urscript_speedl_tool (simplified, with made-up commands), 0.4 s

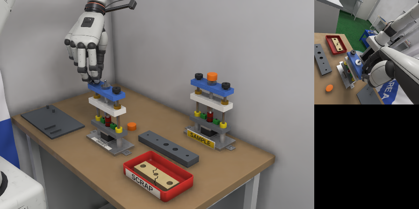R -198 433 1146, 0 100 -1, -27 0 -96, 13, tips 22 51 176, 34 86 178, 8 85 177, -14 61 79, -31 59 72. Base. Camera 651, 0 42 91, 100 1 0

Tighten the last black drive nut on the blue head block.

speedl(in_tool([0.004, 0.002, 0.001, -0.02, 0.01, 1.72]), a=5)
rq_move(254)
set_thumb([-0.007, -0.024, 0.012])
set_index([0.001, 0.014, 0.006])
set_middle([0.000, 0.011, 0.005])
set_ring([0.000, 0.000, 0.000])
set_little([0.000, 0.000, 0.000])
set_base([0.000, 0.000, 0.000])
